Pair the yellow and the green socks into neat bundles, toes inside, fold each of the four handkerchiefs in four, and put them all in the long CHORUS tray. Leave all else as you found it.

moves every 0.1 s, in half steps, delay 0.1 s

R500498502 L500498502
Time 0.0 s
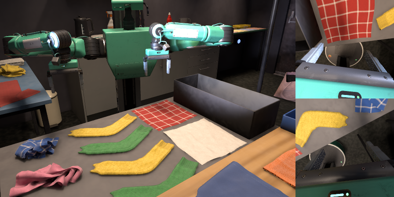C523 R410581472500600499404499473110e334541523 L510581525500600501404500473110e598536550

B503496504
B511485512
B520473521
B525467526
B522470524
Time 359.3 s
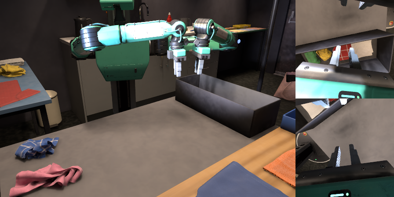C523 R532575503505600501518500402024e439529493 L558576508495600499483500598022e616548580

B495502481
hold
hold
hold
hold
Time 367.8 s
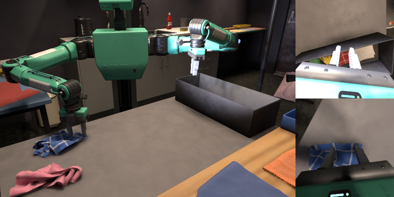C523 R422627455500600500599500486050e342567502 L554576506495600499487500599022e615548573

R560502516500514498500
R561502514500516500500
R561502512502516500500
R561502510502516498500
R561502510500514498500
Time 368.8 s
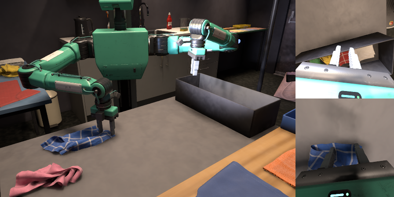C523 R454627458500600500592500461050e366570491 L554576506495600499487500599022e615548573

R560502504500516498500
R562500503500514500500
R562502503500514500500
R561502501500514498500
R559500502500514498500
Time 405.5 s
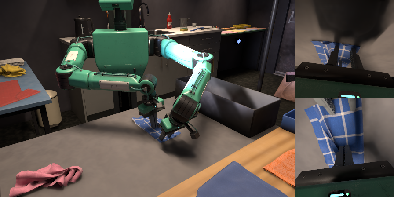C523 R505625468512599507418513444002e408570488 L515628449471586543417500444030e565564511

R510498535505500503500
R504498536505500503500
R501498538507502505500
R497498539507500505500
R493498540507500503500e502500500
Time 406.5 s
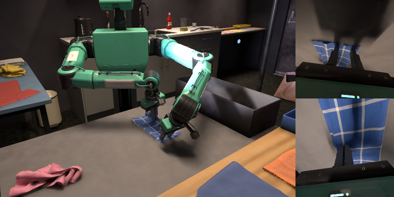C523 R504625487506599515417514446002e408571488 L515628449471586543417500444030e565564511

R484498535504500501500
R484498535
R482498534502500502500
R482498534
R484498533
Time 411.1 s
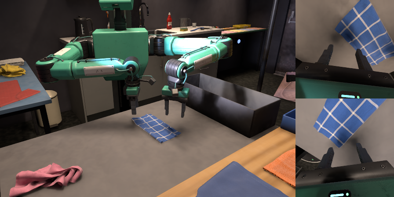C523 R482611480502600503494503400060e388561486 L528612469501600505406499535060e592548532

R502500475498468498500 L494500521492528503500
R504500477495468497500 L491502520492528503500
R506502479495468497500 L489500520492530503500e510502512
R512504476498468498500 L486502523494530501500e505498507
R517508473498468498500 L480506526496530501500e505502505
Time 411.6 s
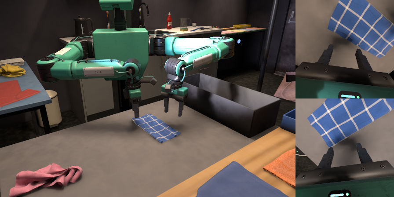C523 R483611474503600501523501403060e389561486 L526613474498600498419499558060e596549536

R525516469500468498500 L474514527496532503500e502510502
R529522470500468498500 L470520526498532502500e497512494
R532524476500472498500 L468524524498530500500
R531522480499476496500 L469524518498526500500
R524520488500482498500 L474520513500518500500
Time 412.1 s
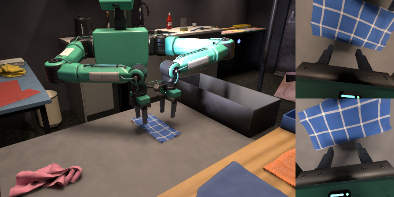C523 R491617466504600503550500414060e399563486 L519619480496600497439500580060e596551536

R519514495500486498500 L479514506500512500500
R510506498
L494500503
L498496502500500500500
hold
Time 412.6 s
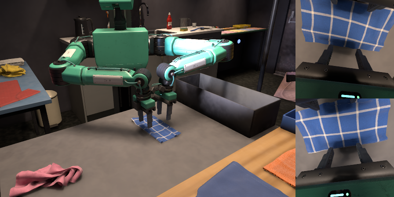C523 R494619464504600503556500417060e402565487 L516621481495600497444500583060e595552535

R498500502 L498502500500502500500
R496514503 L498520500498504502500
R495526505 L498534500498508502500
R496522503500498500500 L498526500
R498506502 L496510501
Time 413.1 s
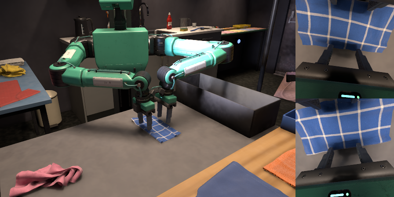C523 R494623465504600503556500417060e401567487 L516626481494600497447499585060e595555535

R498498502
hold
R498500500
R498508500498502500500 L500506500498500500500
R498516500 L498514500
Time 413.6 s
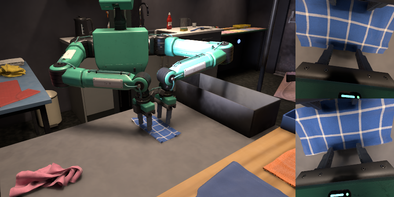C523 R494624465504600503556500417060e401567487 L516626481494600497447500585060e595555535

R498520502 L498520502
R498520502 L498518500
R498518502 L498516500
R498514502 L498514500
L498512500
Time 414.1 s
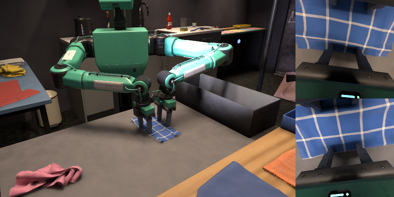C523 R494627465504600502556499417060e402569487 L516629481494600496447500585060e595557534

R500510502 L498508500
R498508502
hold
L498506500
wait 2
R498506502502500498490 L498506502500500500490
R498506502502500498490 L498506502500500500490
R498506500500500500490 L498506500500500500490
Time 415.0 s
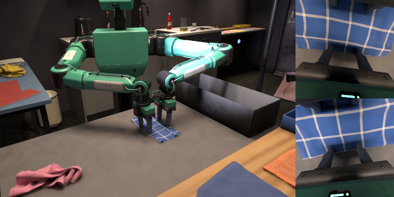C523 R494627465504600502556499417052e402569487 L516629481494600496447500585056e595557534

R498506500500500500490 L498504500500500500490
R498504500500500500490 L498504502500500500490
R498504502500500500490 L498506502500500500490
R498506502500500500490 L498506502500500500490
R498506502500500500490 L498506502500500500490
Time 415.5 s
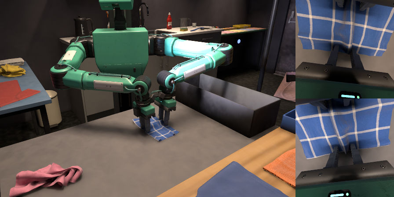C523 R494627465504600502556499417031e402569487 L516629481494600496447500585031e595557534

R498506500500500500490 L498504502500500500490
R498504500500500500490 L500506502500500500490
R498506500502500500493 L500506500500500500491
R496506503502500500494 L500506500500500500494
R496506503500500500500
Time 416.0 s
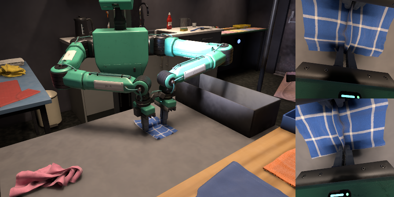C523 R494627465504600502556500417004e402569487 L516629481494600496447500585007e595557535

L498506502
hold
hold
hold
hold
L498504502
hold
L498506502
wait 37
R496492503 L498490502502498500500
R496474501502500500500 L498472502502496498500
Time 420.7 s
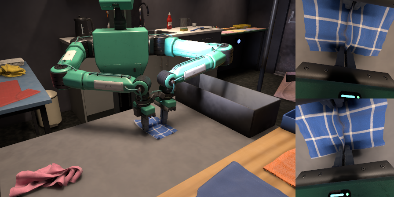C523 R494627465504600502556499417004e402569487 L516629481494600496447500585004e595557535

R498452500 L498448502
R498436502502500498500 L497434505502496498500
R498430502 L499428504
R500430502500504500500 L498428502
R501432506500506500500 L505430505500504498500
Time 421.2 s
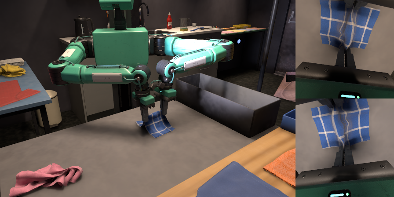C523 R494612465505600503555500416004e401563486 L516613481495600497445500583003e595551535

R506430511500508500500 L510432508500508498500e504466509
R507432515500508500500e512462498 L512432510502508500500
R509432517500508502500e514458501 L512432512502508500500e501480508
R510434521500516502500 L517434513500516500500e509482515
R513440526500524500500 L519440515500526500500e511482518
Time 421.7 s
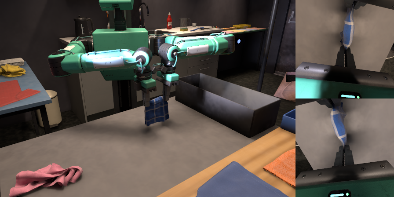C523 R496596468505600503549500413004e403554486 L519598483496600498450500587004e596545538

R515440530500528500500 L523440514500528500500e512478520
R520444533500526500500 L525444518500528498500
R522444535500524500500 L529446517500524498500
R523448539500522500500 L532448519500522500500
R523446541500522500500 L532448519500520500500
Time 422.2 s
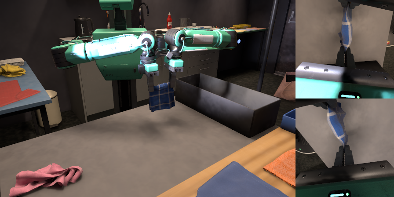C523 R502581477505600502526500403004e409544488 L527582487495600499474500596004e601539545

R523448541500520500500 L532448519500520500500
R525448538500520500500 L530448519500520500500
R525450538502518500500 L530448519500518500500
R523452537502516500500 L527452517500516498500
R518460533500514500500 L525460516500514498500e507488519
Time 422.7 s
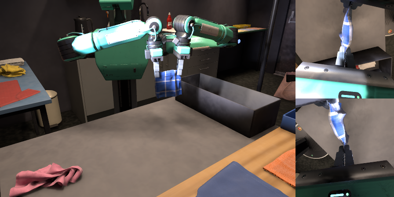C523 R509568486505600501509501400004e416537490 L535569491495600499490500600004e605537552

R512468524500510500500 L519470513502510500500e504490513
R507478517500506500500 L514478510502508500500e504494509
R503488508500504500500
L500494502
R496498503
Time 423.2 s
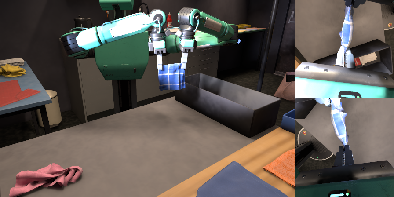C523 R512563490506600501503501400004e419534492 L539565493494600500497499600004e605535554

hold
hold
hold
hold
hold
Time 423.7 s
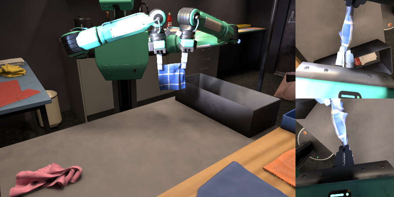C523 R512563490506600501503501400004e419534492 L539565493495600500496499600004e605535554

hold
hold
hold
hold
hold
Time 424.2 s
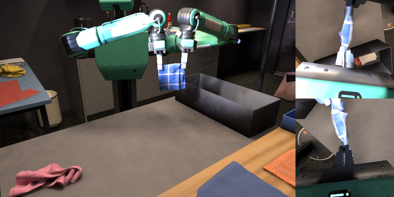C523 R512563490506600501503501400004e419534492 L539565493495600500496499600004e605535554

hold
hold
hold
hold
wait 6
B501499505
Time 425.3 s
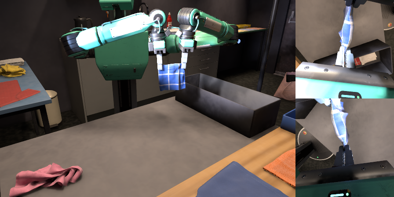C523 R511563490506600501503501400004e419534492 L539565493495600500496499600004e605535554

B504498516
B507497531
B510496545
B513495557
B516494566
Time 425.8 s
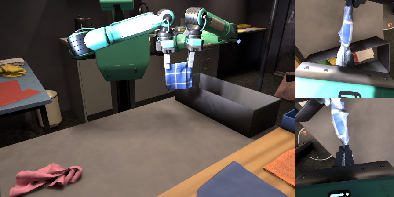C523 R522563493505600501513501401004e428534486 L549565498495600500486499599004e609535564

B517494572
B518494576
B518494579
B517494577
B516494572
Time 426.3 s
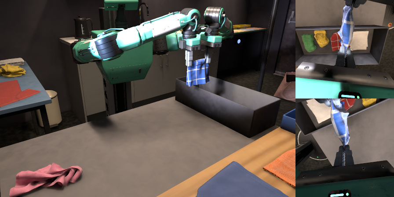C523 R550563506505600503539501408004e459534475 L574565518495600499461499592004e614535596

B515494564
L496498501500500498500 B513495555
B510496544
B506497530
B503499515
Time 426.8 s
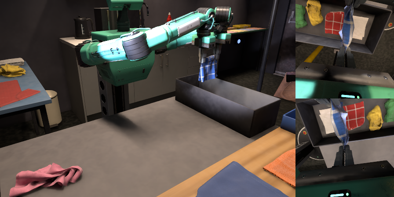C523 R567563520504600504557501418004e487534471 L589565537496600497443500582004e612535623

hold
hold
hold
hold
hold
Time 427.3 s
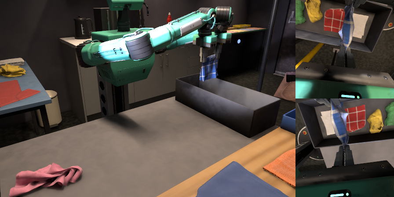C523 R568563521504600504558501418004e490534471 L589565538496600497442500581004e611535627

hold
hold
hold
hold
hold
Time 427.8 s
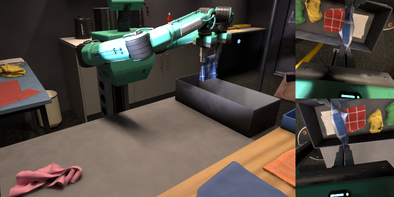C523 R568563521504600504558501418004e490534471 L589565538496600497442500581004e611535627

hold
hold
hold
hold
hold
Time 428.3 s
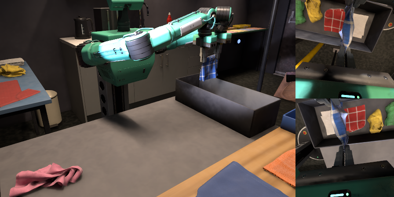C523 R568563521504600504558501418004e490534471 L589565538496600497442500581004e611535627

hold
R496500501
R496508503 L498508500
R497518505502502502500 L498518502502502502500
R497532507 L499532504502504502500
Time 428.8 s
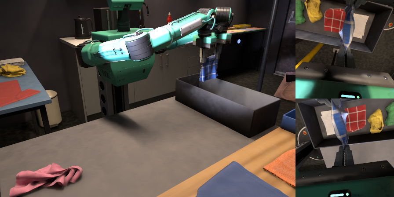C523 R568564522504600504558501418004e490534471 L589566538496600497442500581004e611536627

R497540507502502502500 L498540502502504502500
R497544507502502502500 L498544502502502502500
R495544507503502504500 L498544502505502503500
R493546505505502503500 L497544505507502503500
R495544505507500505500 L494544503507502503500
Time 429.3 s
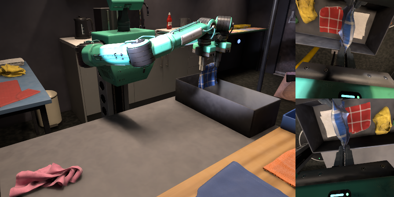C523 R568577523501600507556505417004e491543470 L590578539493600502444495583004e612541628

R494544503509500505500 L494544503507500505500
R495544505507500505500e500530498 L494544503507500505500e504514497
R495546505507500503500e499528496 L497544505505500505500e502512498
R495544505507500503500 L495544505505500503500e502512498
R494544503507500505500 L494544503507500505500
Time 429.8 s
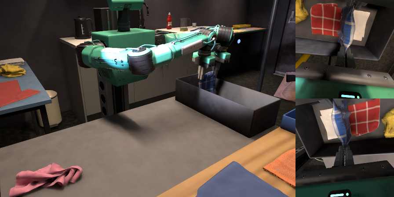C523 R567588524498599513556512418004e491549469 L589589540489599507445488583003e612544627

R496544501507498505500 L496544501509502505500
R499542496509498506500 L501542496509502506500
R504538489511500506500 L506538489509500506500
R511530480511500506500 L513530479509500506500
R516524473509500506500 L516524473509500506500
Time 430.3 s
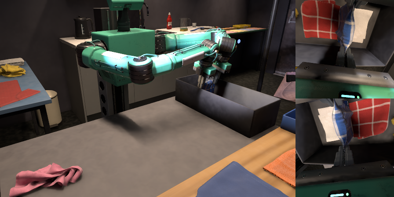C523 R568599523493598521555521420004e491558468 L590600539484598515446479582003e613548624

R519522470509500506500 L517522469509500506500
R519522470509500506500 L519522470509500505500
R519524470507498505500 L519524470509502505500
R517526471505498503500 L517524471507502503500
R517528473504500501500 L517526473505500503500e499508458
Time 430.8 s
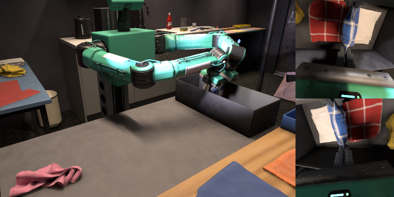C523 R574606514486595529555531422004e493564471 L596608530478595523449469580003e613552610

R517528473504500501500 L517528473505500503500e497506460
R516528473502500502500 L516528473
R516532473 L516530473
R517526473500500500500 L517526471
R516530473 L516528473
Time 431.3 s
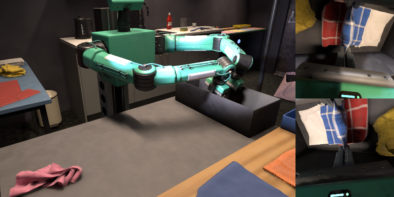C523 R579614507485594531554534423004e495568474 L600616523477594526449466579003e613554602

R516526473e511504518 L516526473
R514520477e516500520 L514520477
R511512482 L511514482
R506508487 L508508488
R503502493 L503502491
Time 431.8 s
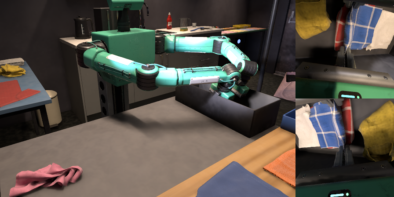C523 R582619502485594531554535423004e497568477 L604621518477594526449466579004e612556597

hold
hold
R496498501
R496498501500500500518 L498498502500500500518
hold
hold
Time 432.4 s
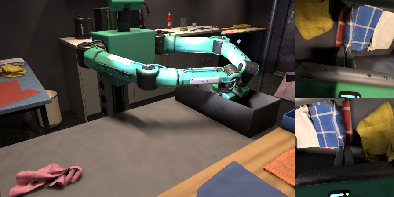C523 R583620501485594531554534423017e498568478 L604621517477594525449466579021e611557596

hold
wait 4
R503488493 L503486491
R508476486500500498500 L507474484
R506458487495500495500 L507456484495498497500
R503446491491502494500 L503444491493498493500
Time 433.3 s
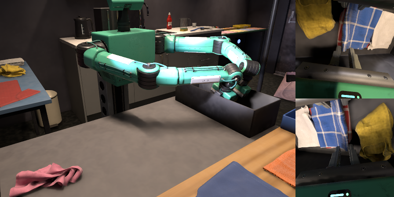C523 R584618500485594531554534423022e499567479 L605619516477594525449466579022e611556594

R499436496486502490500 L500434498488498490500e503470516
R496434501486500490500 L496434503486500490500e504470522
R492434503486500490500 L495436505486500490500e503470528
R492436510486502490500 L492438510486500490500
R486442515486502490500e492464487 L489440516486498490500
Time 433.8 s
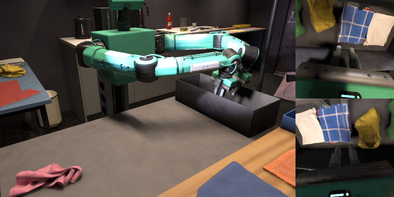C523 R584602499492598521556521420022e496558475 L606604515484597515446478582022e612549600

R483440521488500492500e490458490 L483440521486498492500
R480444524490500492500 L480442524488500492500
R480444526491500494500 L480444524491500494500
R480444524491500494500 L480446526493500493500
R480446526491500495500 L479446528493500495500
